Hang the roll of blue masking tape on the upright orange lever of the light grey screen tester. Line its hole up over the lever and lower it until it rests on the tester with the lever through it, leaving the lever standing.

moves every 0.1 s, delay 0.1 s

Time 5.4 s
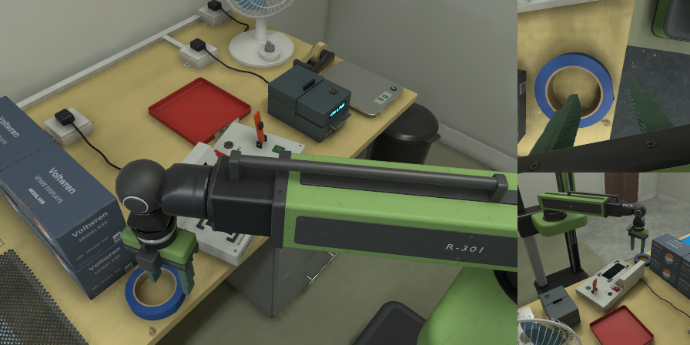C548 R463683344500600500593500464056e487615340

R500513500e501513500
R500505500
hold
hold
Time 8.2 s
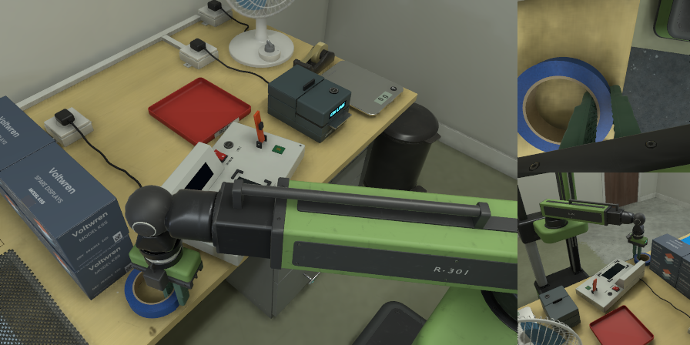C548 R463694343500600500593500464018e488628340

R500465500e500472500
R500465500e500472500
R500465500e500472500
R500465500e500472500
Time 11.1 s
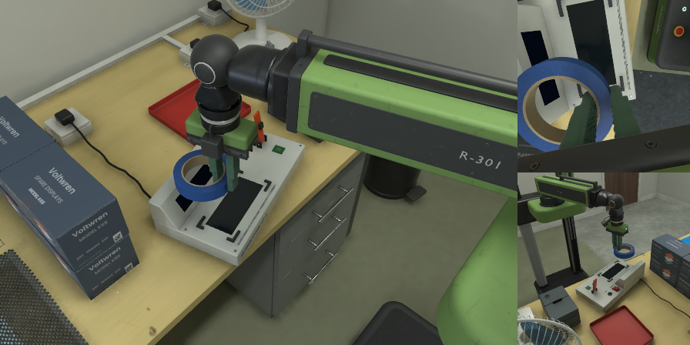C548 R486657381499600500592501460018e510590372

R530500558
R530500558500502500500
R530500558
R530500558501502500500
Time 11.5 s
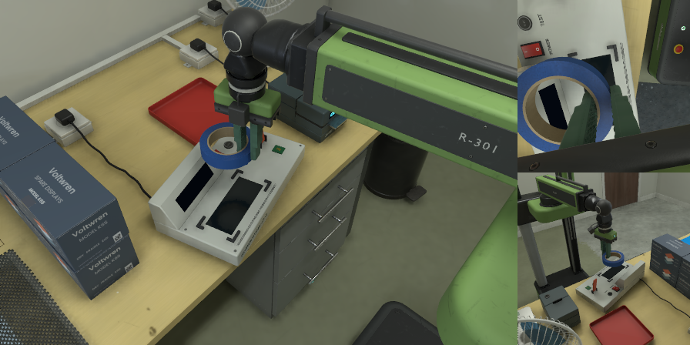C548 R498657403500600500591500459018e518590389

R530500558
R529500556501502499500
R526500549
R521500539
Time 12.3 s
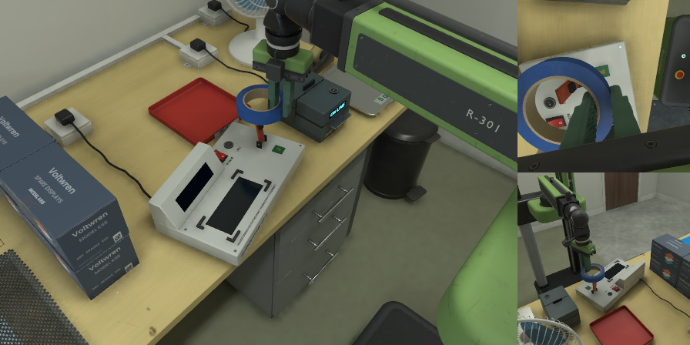C548 R514657433500600500590500456018e530590414

hold
R500502500
R500507500e501508500
R500515500e501516500
R500524500e501522500
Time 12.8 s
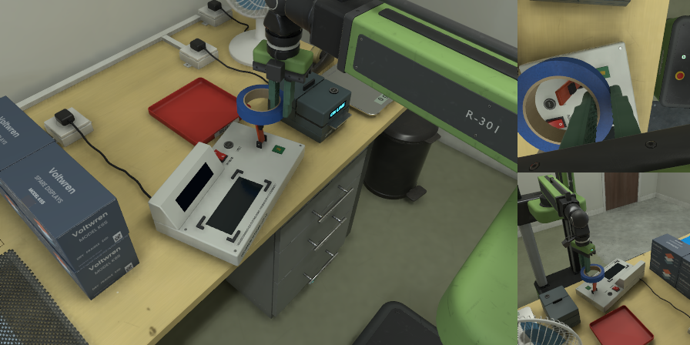C548 R514658433500600500590500456018e530591414

R500532500e501526500
R500535500e500528500
R500535500e500528500
R500534500e500528500
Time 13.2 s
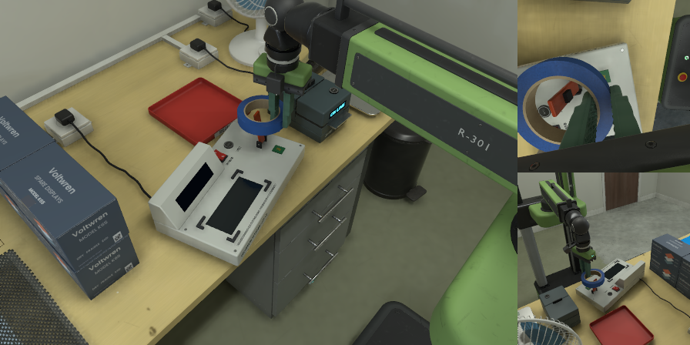C548 R514666433500600500590500456018e530599414

R500534500e500528500
R500534500e500528500
R500534500e500528500
R499531500e500528500
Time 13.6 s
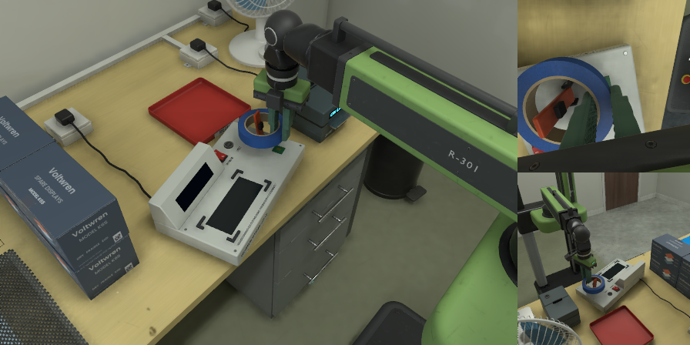C548 R514675433500600500590500456018e530609414

R499524500e500524500
hold
hold
hold
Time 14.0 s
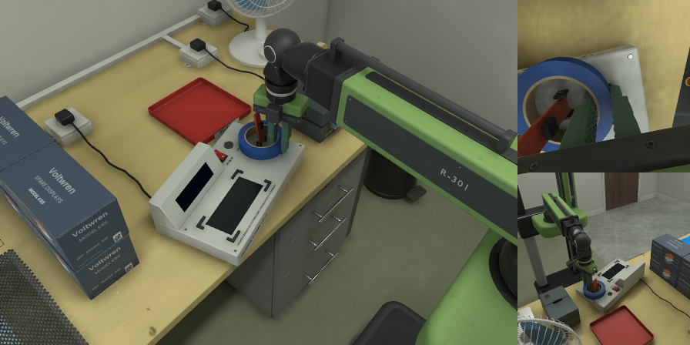C548 R514685433500600500590500456018e530618414

hold
hold
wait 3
R500500500500500500513
hold
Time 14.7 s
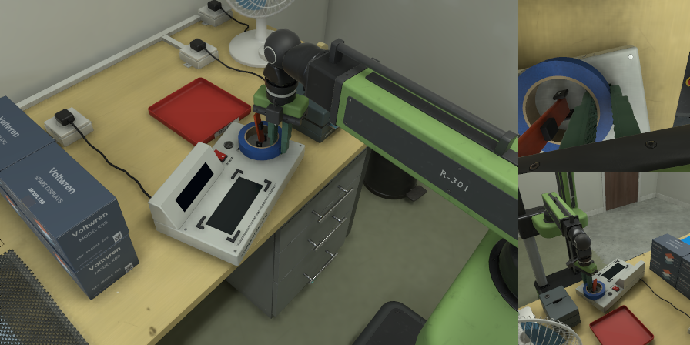C548 R514685433500600500590500456019e530618414

hold
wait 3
R500498501
R500494501e500494501
R500486500e500486500
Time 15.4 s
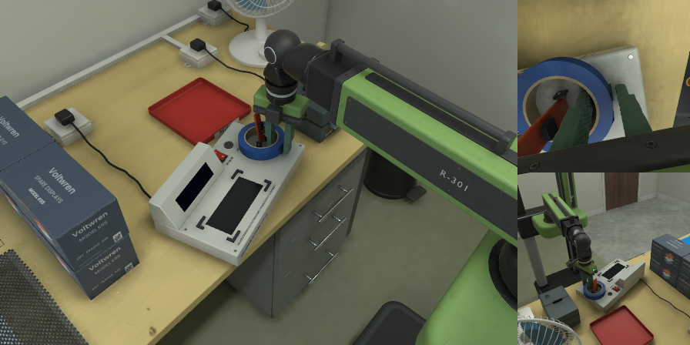C548 R514685433500600500590500456031e530618414

R500477500e500479500
R499469500e500474500
R499465500e500472500
R500465500e500472500
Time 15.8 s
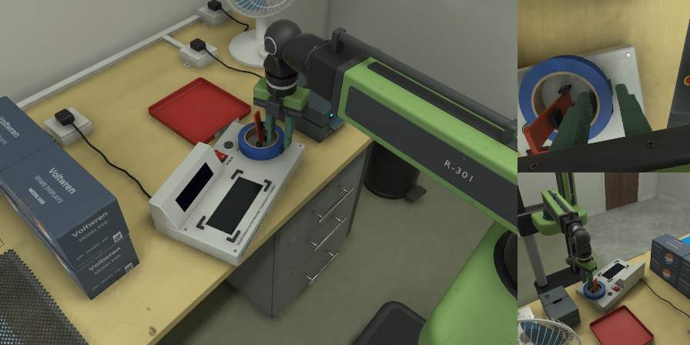C548 R514679433500600500590500456031e530612414

R500465500e500472500
R500465500e500472500
R500465500e500472500
R500465500e500472500
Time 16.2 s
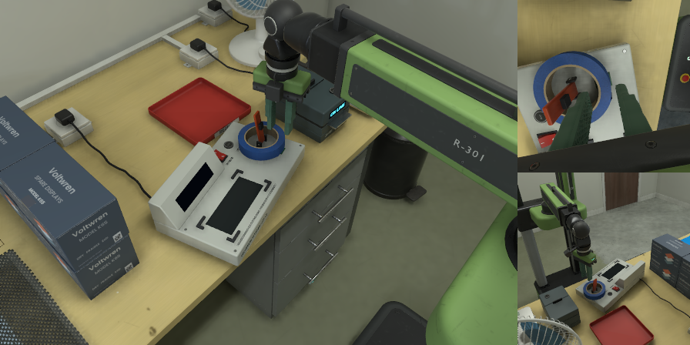C548 R514670433500600500590500456031e530602414

R500467500e500472500
R500471500e500472500
R500479500e500479500
hold
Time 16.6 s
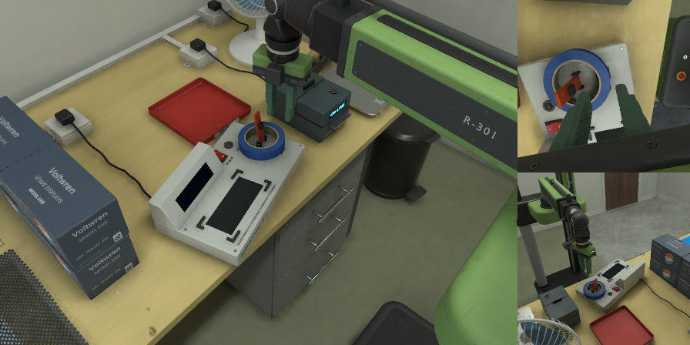C548 R514659433500600500590500456031e530592414

hold
hold
hold
hold
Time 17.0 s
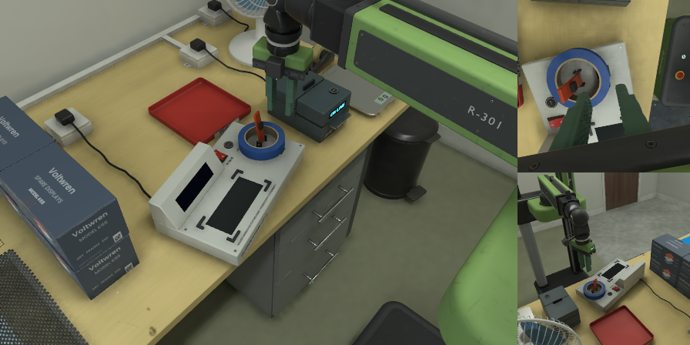C548 R514656433500600500590500456031e530589414

hold
hold
hold
hold
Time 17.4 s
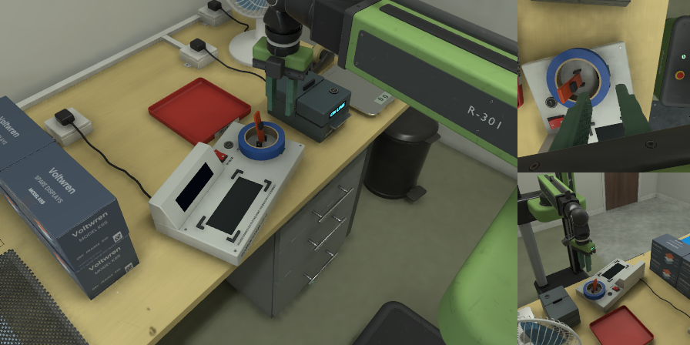C548 R514656433500600500590500456031e530589414

hold
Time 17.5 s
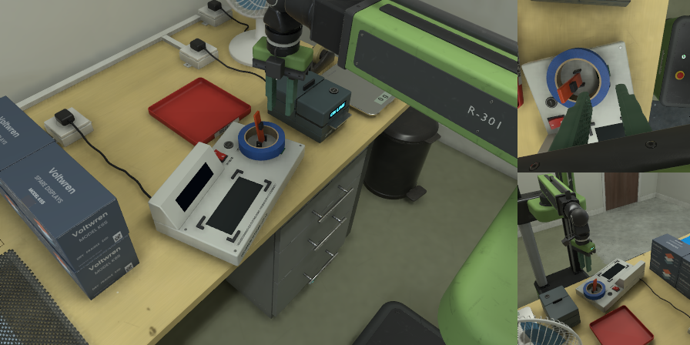C548 R514656433500600500590500456031e530589414

hold
hold
hold
hold
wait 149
done
